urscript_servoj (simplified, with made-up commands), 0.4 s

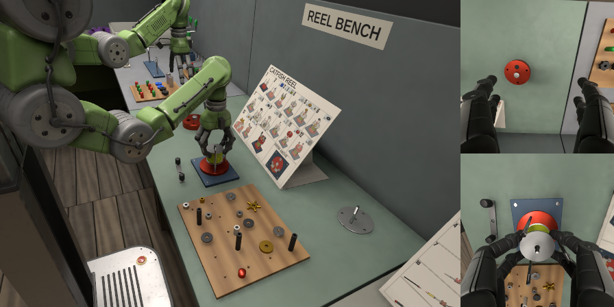R joints -26 -15 54 71 124 142 150, 431 -28 87, 0 0 -100, 100 0 0, 37, tips 19 -26 146, 18 27 146, -18 26 146, -18 -27 146. L joints 26 -19 85 51 110 159 -5, 445 373 199, 0 0 -100, -1 100 0, 126, tips 18 74 147, 18 -74 147, -18 -74 147, -18 74 147. Torso joints 773. Base. Camera 140 -701 588, 38 73 -57, 90 -42 6
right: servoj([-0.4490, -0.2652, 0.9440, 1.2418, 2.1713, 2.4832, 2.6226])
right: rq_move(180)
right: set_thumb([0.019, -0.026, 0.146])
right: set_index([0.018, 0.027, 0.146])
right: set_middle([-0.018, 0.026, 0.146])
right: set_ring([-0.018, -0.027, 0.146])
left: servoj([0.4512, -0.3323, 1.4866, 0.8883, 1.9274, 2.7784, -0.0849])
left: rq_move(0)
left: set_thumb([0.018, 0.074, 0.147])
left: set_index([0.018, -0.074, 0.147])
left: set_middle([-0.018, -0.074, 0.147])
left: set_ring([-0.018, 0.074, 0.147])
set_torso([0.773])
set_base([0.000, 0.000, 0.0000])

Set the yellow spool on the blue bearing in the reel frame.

right: servoj([-0.4498, -0.2554, 0.8998, 1.2593, 2.2045, 2.4397, 2.6553])
right: rq_move(210)
right: set_thumb([0.018, -0.012, 0.142])
right: set_index([0.019, 0.005, 0.139])
right: set_middle([-0.017, 0.005, 0.139])
right: set_ring([-0.017, -0.005, 0.139])
set_base([0.000, 0.000, 0.0001])
